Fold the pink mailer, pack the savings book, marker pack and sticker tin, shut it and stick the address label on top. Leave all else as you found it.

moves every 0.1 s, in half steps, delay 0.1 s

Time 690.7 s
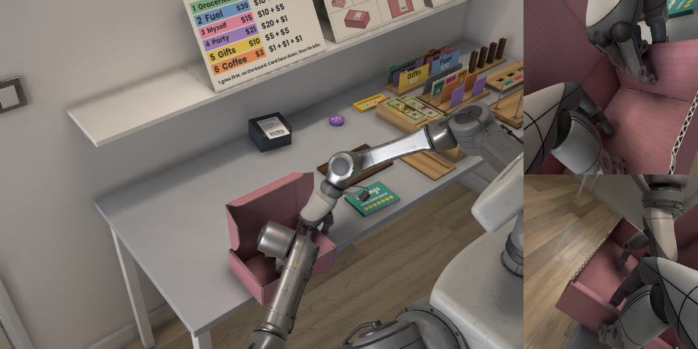C539 R528786529504600504418505443008t516535633i517569634m507548571r489545565e622701537 L501793515500600502508502400020t515474634i516424636m507453580r489457571e490761405

Rt501517495i501489497m500499501r500500499
Rt502518494i502487496
Rt502519494
Rt502520493i502486496r500500499 Li500495500
Rt502521493i502484495m500499500
Rt502522492
Rt502523491i502482494r500501499
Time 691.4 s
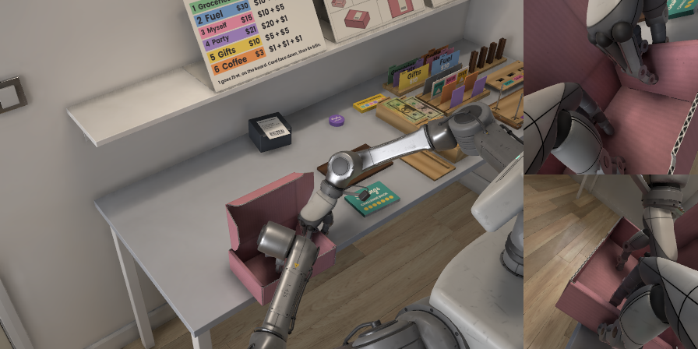C539 R529786529504600503418505443007t516536633i517569634m507548571r489545564e622701537 L501793515500600501508501400020t515474634i516423635m507453580r489457571e490761405

Rt502523491
R500510504t502524490i503480493m499500500
Rt503525490i504479493r500500499
R502508504496500504500t503526489i504478492m500500499 Li500496501
R503506506493500509500t503527489i504477491r500500499
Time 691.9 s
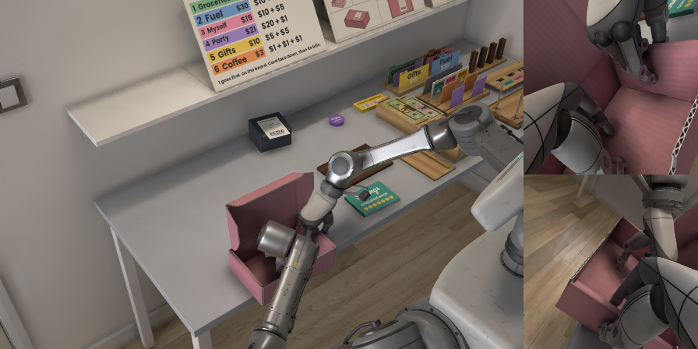C539 R529786529503600503418505443007t516536633i517569634m507549570r489546563e623702537 L501793515500600501508501400020t515474634i516423635m507453580r489457571e490761405

R503504506491502511500t503528488i503476490
R504500504491502511500t503528488i503475490r500501499
R504498504493500509500t503528487i504473489m500499500 Li499496501
R503496506495500508500t503531486i505471488m500499499
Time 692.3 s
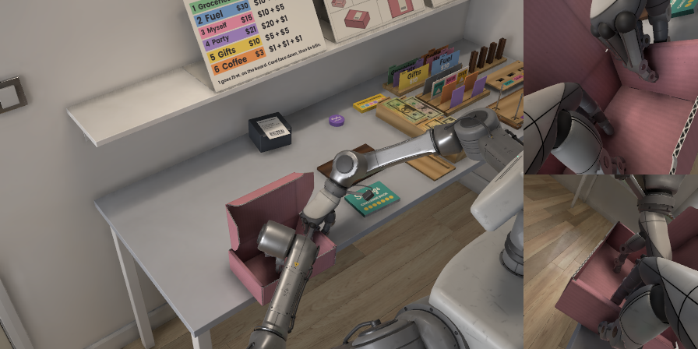C539 R529786530495600497418495443005t517538632i520569635m507549569r489547561e628706537 L501793515500600501508501400020t514474634i516424635m507453580r489457571e490761405

R504496504495500508500t503530486i502470487r500500499
R504494502495500508500t504530486i494469486m500500499 Li500496501
R504492504495500508500t504529486 Lt498510501
R501490506495500508500t504529486i501469486
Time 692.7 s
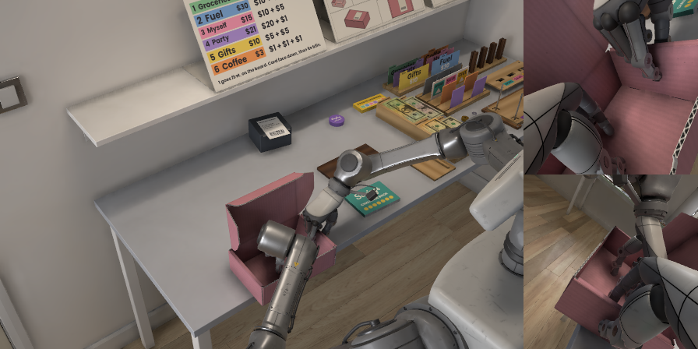C539 R530786530490599493418488444003t517539632i520569635m507548568r489546561e631709537 L501793515500600501508501400020t514475634i516424635m507453580r489457571e490761405

R501490506493500509500t504529486
R501490506493500511500t504528487i502469486 Lt498509501
R503488506491500511500t505528487
R503486506491502511500
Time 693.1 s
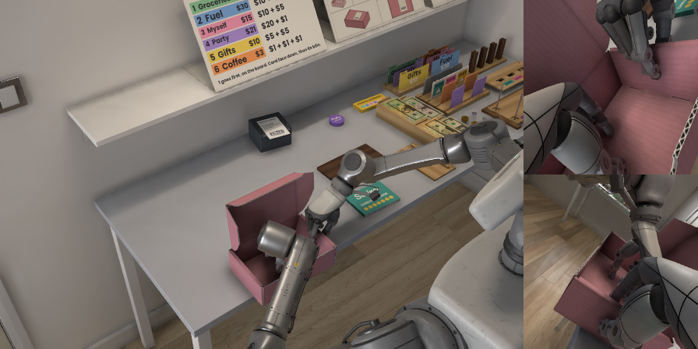C539 R530785530484598488420480444003t517540632i519569635m507548568r489546561e635714536 L501793515500600501508501400020t514475634i516424635m507453580r489457571e490761405

R501488506495502508500
hold
R500488504500500502500 Lt499508502
hold
hold
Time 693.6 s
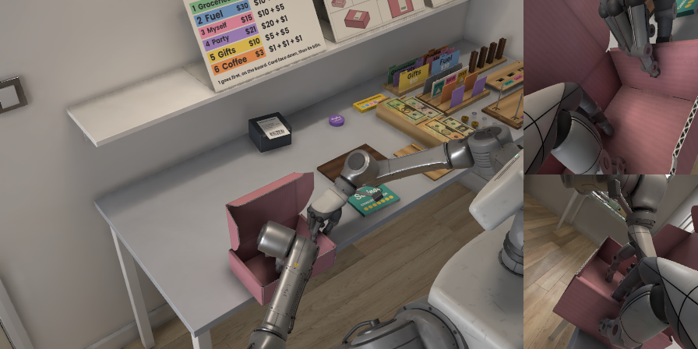C539 R530785530480597486420476445002t517541632i519569635m507548568r489546561e636715535 L501793515500600501508501400020t514474634i516424635m507453580r489457571e490761405

R500492504t503516494i501482494
R500494504t500501500i500498500 L497544490t499508502
R500496502t500499500i500501500
R498500502498502500500
R498502504492514499500t500499499i500500499
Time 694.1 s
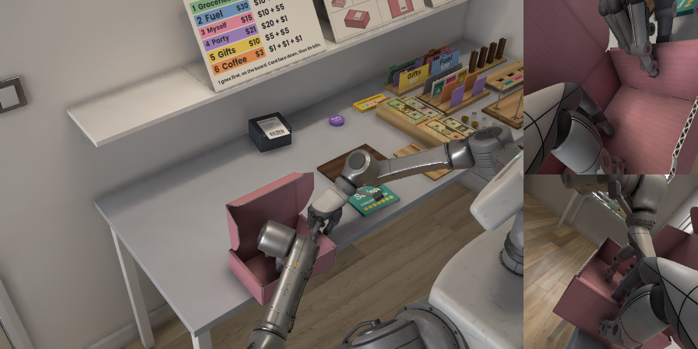C539 R530785530480597486420476445006t517539633i519573636m507548568r489546561e636716535 L501793515500600500508500400019t515474634i516424636m507453580r489457571e490761405

R495500508486528499500
R495500510484534499500t500496500i501502500 L497544490i500497501
R495500510482534498500t497486501i499507500m500499505r500498505
R495500508482534498500t497484502i498509500m500498508r500497507
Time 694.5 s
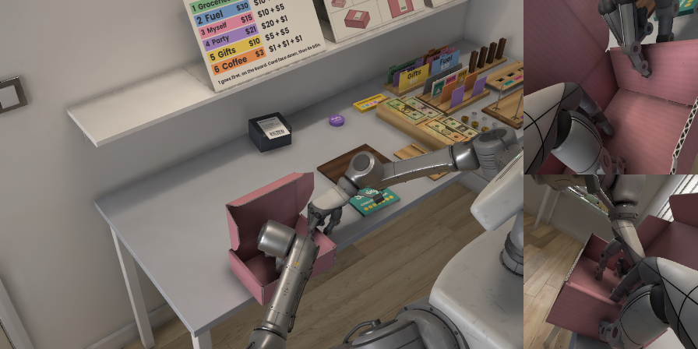C539 R529784531477595479409471470017t515531633i519580636m507548570r489545563e640717534 L501793515500600500508500400019t514474634i516424636m507453580r489457571e490761406

R495500508482536498500t498488501i498508499m500498508r500497507 Lt498508501
R495500508484536501500t499495501i497505499m500500507r500499506
R495498508484534501500
R495498506482534498500
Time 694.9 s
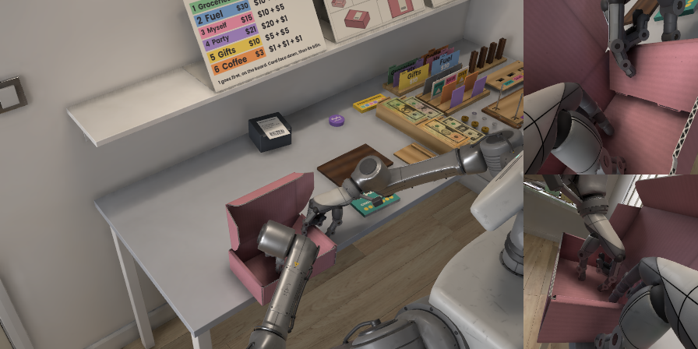C539 R529784533472592474405470494029t514522634i516587635m507547579r489543570e645718534 L501793515500600501508501400020t514474634i516424636m507453580r489457571e490761405

R495500506482534498500i499498500m499500502r500500501
R495500508484536499500i499497500r500500501 Lt498509500
R495500506484534499500i499496500
R495500508482534498500i499496500
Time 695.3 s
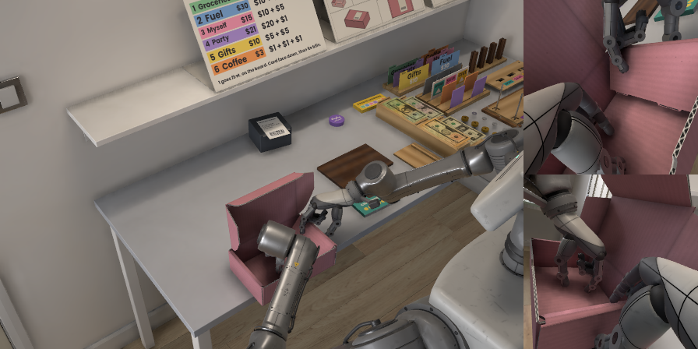C539 R528783533466589470407472522028t514522634i516586635m506547580r489543571e647716534 L501793515500600501508501400020t514475634i516424635m507453580r489457571e490761405

R497500508484534499500i499496500 Lt499508501
R499500506490522499500i499496500
R500500504i499496500 Lt499507502
Rt501510498i501489499m500500499r500500499
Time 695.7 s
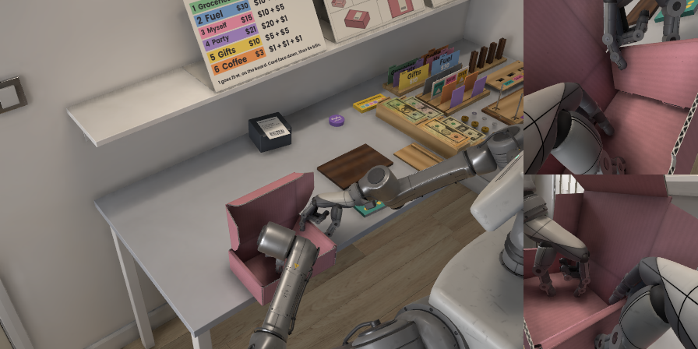C539 R527783534462587468411475538028t514522634i516584635m506547580r489543571e648715534 L501793515500600502508502400020t514475633i516424636m507453580r489457571e490762405

Rt502522495i503478496m501500497r500500497
Rt503530491i504470492m501500496
Rt501523493i502477494r500500497
Rt501516496i500486497m500500497r500500497 Lt499507501
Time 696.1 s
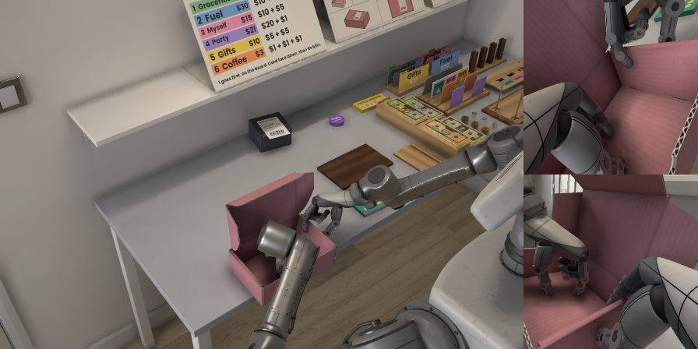C539 R527783535462587469411475538014t515531633i519574634m507547577r489543568e649715534 L501793515500600501508501400020t514475634i516424636m507453580r489457571e490761405

Rt500509498i499492498 Lt499506501i501497500
R494500497502498500500t500503499i500497499m499500500r500500501
R492500495504494500500t500500499i501500500m500500502
R491500493504490500500t500499500i501501500 Lt499506502
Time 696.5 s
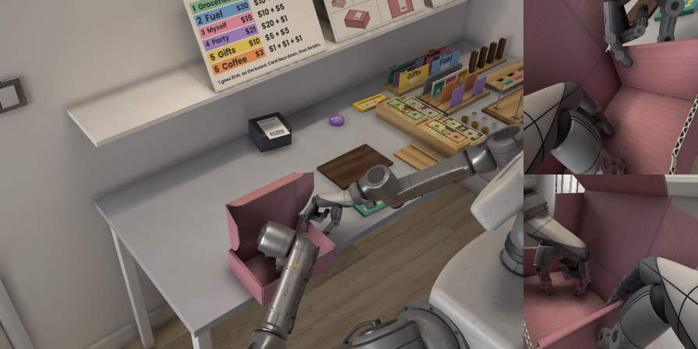C539 R527783534463587469410474535016t515529633i518575635m507547576r489543568e648715534 L501793515500600501508501400020t515474633i516423635m507453580r489457571e490761405

R491500493502490498500 L497538490i500498501
Ri500501500 L497520490
Rt500499500i500502500 L499502492
Ri500503500 L509492493499500492500
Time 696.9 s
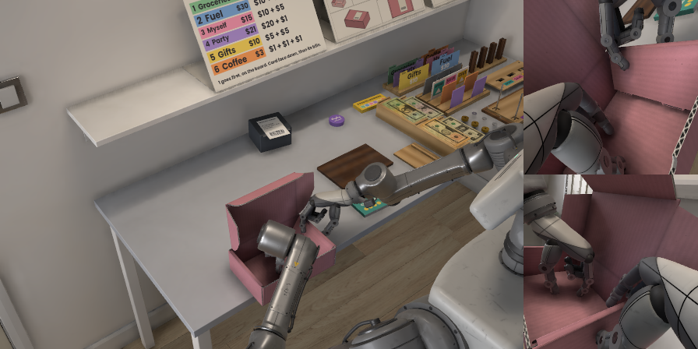C539 R526783534465588468408474530020t515526633i519577635m507547577r489543568e647714535 L501793515500600500508500400022t514475635i516423636m507453580r489457571e490761405

Ri499503500 L519486494500502482500
L529486495500502476500t501497499i500502500
L535494495499502472500t501495499
R500500496502500500500 L539500496497502468500
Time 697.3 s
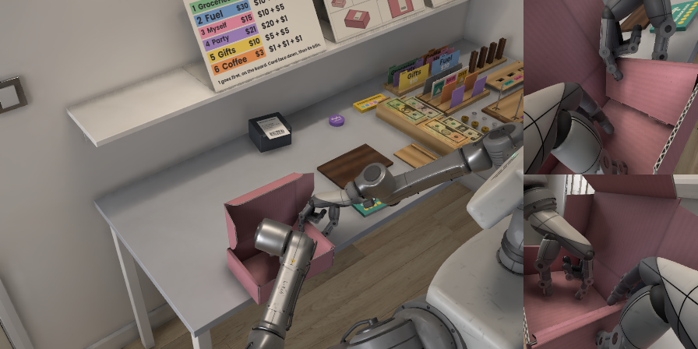C539 R526783534465588468408474531022t515526633i519581635m507547577r489543568e647714535 L508791514516599498507497400023t514477635i517423636m507453580r489457571e490762405

Ri500499500 L538502498497500468500
L538502498497500468500
Ri500498500 L536502497497502472500
Rt500501499 L524500498500502482500
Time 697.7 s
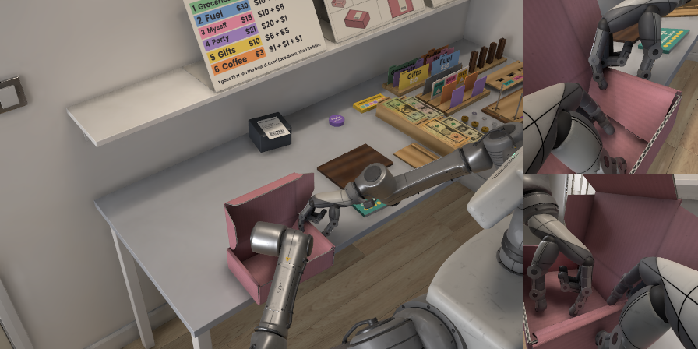C539 R526783534465588469408474530022t515525633i519580635m507547577r489543568e647714535 L518791514539592495504493400021t514475634i516423636m507453580r489457571e493763405

L508500497501500492500
hold
Rt500502500i500498500
Li500501500
Li500501499
R500498496i500499499
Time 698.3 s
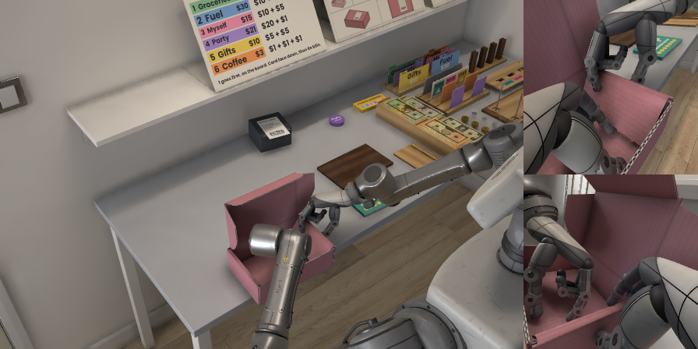C539 R526783534465588469408474530022t515525633i519579635m507547577r489543568e647714535 L518791514541591495504493400020t514475634i516424636m507453580r489457571e494764405

R501496494
hold
Rt501503500 Li499499501
R500498498i500499500
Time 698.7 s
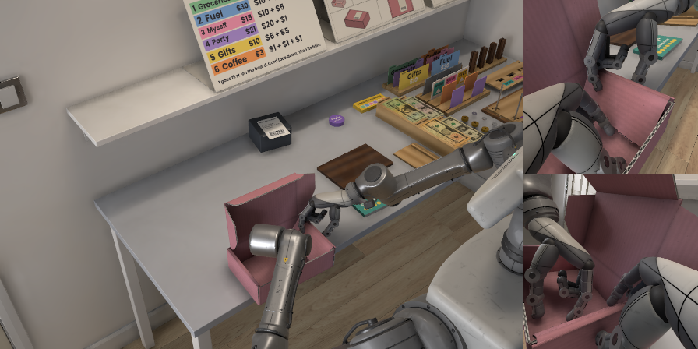C539 R526783533465588469408474530021t515526633i519579634m507547577r489543568e647714535 L518791514541591495504493400020t514475634i516425636m507453580r489457571e494764405

Li499498501
L508504503
L521514512i500499500
L527514515
L525508512
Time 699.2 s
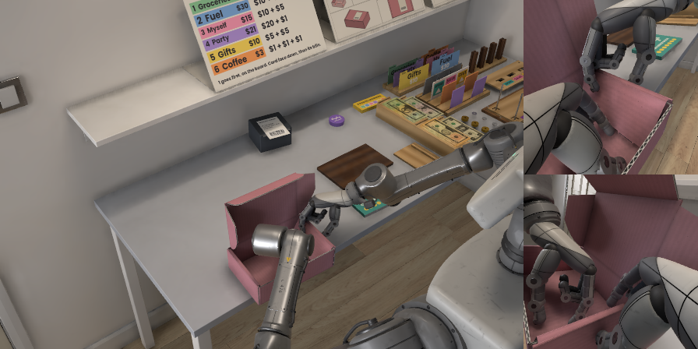C539 R526783533465588469408474530021t515526633i519578634m507547577r489543568e647714535 L521793516541591496504493400019t514475634i516427635m507453580r489457571e496764407

L519506508i500496501
R496500496t501504499 L519506508i500494501
L521504508i500491502
L523504508i500489502
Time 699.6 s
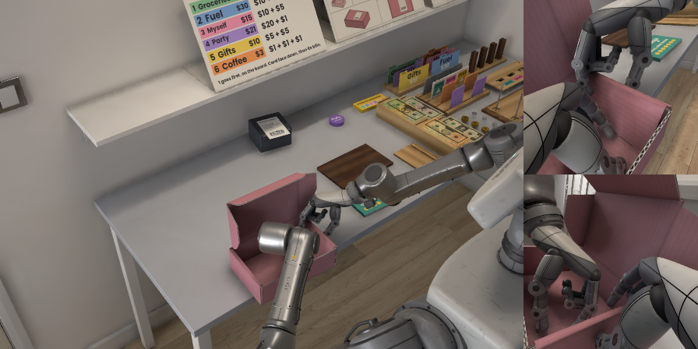C539 R526782534465588469408474530025t514522633i519578634m507547577r489543568e647713535 L523793518540591496505493400016t514475634i517431634m507453580r489457571e497764409

Rt501508499 L523502508i500487503
R495500491 L523502510i500485503
Rt502510499 L523502510i500484503
R493500491t502511499 L525502510i500482503
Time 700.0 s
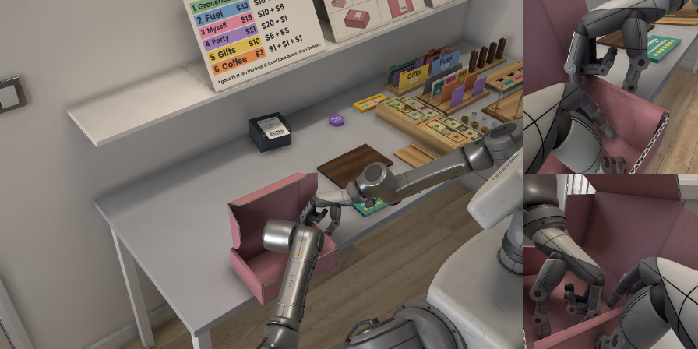C539 R527782534465589469408474530026t514521633i519578634m507547577r489543568e647713535 L526793520540592495505493400016t514475634i517432634m507453580r489457571e499764411

Rt502512499 L523502508i500480503
Rt502513498 L518502506i500478503
Rt503515498 Li500477503
Li500482502
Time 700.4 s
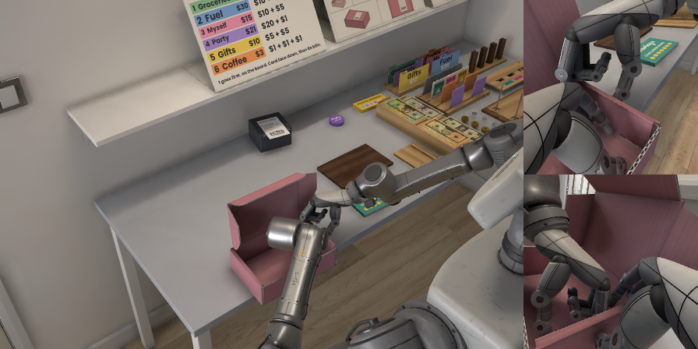C539 R527783534465589469408474530023t514524633i519578634m507547577r489543568e647713535 L528793521540591496505493400019t514475634i517425635m507453580r489457571e500764412

hold
Rt502513498
Li500482501
hold
R493504491
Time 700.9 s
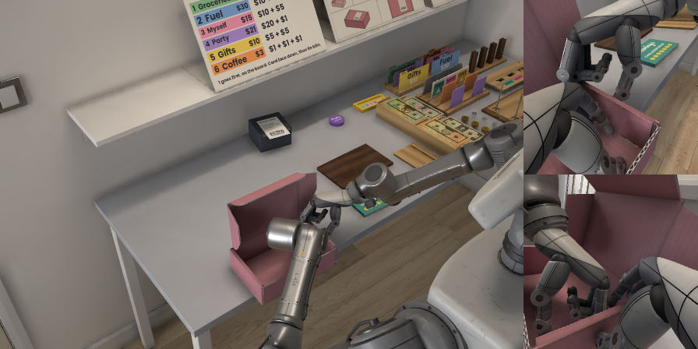C539 R527783534465589469408474530022t514524633i519578634m507547577r489543568e647713535 L528792521541591496505494400020t514475634i517424636m507453580r489457571e500765412

R491510491
R491516491t502513498 L506506501
R491522491 Li499483500
R491528491
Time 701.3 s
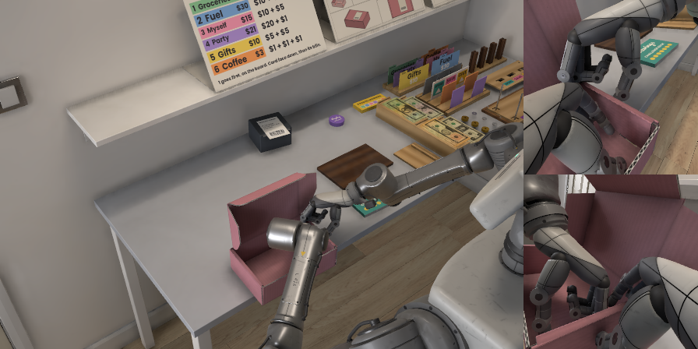C539 R527783534465589469408474530022t514525633i519578634m507547577r489543568e647714535 L528792521541591496505494400021t514475634i516423636m507453580r489457571e500764412

R491530491 Li500484500
R491534491
R491536491496502500500t502513498 Li500486501
Li501486501
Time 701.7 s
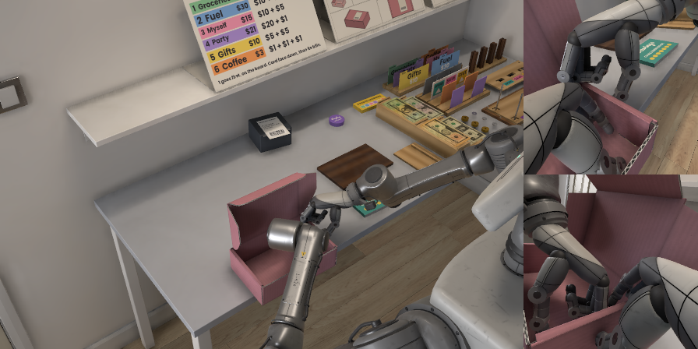C539 R526784534464589471408473529022t514525633i519578634m506547576r489543568e647716534 L528792520541591497505494400021t514475634i516422635m507453580r489457571e500764412

R491536489 Li501487501
R491538489m501499501
Rt503514498 Li501488501
Rm502498501
hold
Li501489501
Rt503515498
